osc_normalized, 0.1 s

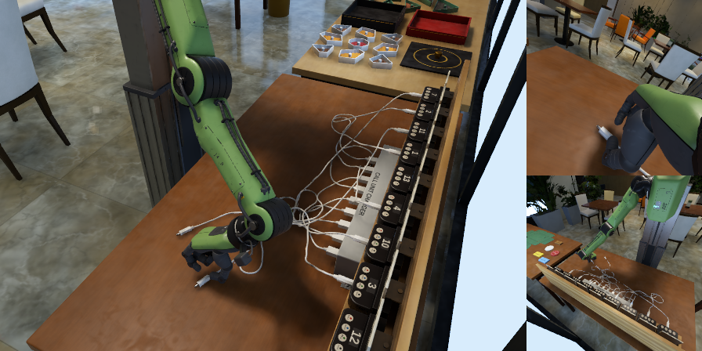R 332 -480 819, -8 -19 -98, -100 1 8, 11, tips 18 28 106, 18 65 108, 6 43 74, -10 40 66. Base. Camera 674 -884 1536, -35 67 -65, 89 46 1

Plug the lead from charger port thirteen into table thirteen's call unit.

[0.000, -0.002, -0.027, -0.003, -0.033, -0.027, 0.76, 0.000, 0.000, 0.000, 0.000, 0.000, 0.000, 0.000, 0.000, 0.000, 0.000, 0.000, 0.000, 0.000, 0.000, 0.000]
